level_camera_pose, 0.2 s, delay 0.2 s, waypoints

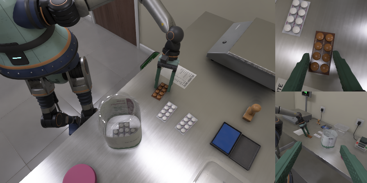R -571 250 397, 95 28 -11, -10 -5 -99, 80. L 83 650 454, -18 88 -44, -93 0 36, 48. Camera 665, -3 83 55, 100 4 0
R357563349595528489490495401080 L521662363482588456407500536048

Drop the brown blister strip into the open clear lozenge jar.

L519651361484591462413506549032
